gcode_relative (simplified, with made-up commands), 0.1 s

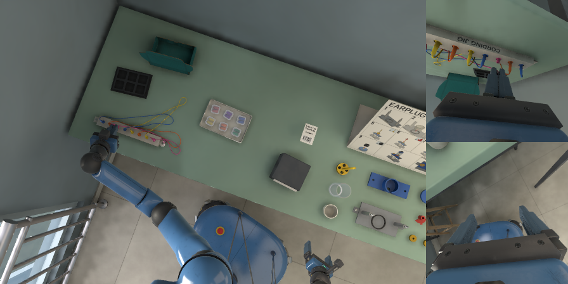R 298 -183 766, 48 7 -87, -2 -99 -10, 94. L 236 782 868, 59 28 -76, -42 91 0, 6. Base. Camera 303 349 2245, 8 6 -99, 57 -82 0

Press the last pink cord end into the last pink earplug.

T2 G91 G1 X0.0 Y0.0 Z0.0 A0.0 B0.0 C0.0 S0.2
